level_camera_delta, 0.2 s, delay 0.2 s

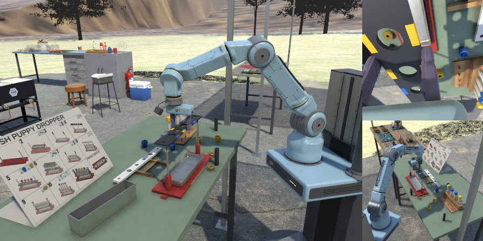R -34 384 1040, 0 100 1, -91 0 41, 55. Camera 596, -1 33 94, 100 2 0

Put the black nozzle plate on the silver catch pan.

R512505497500500499489
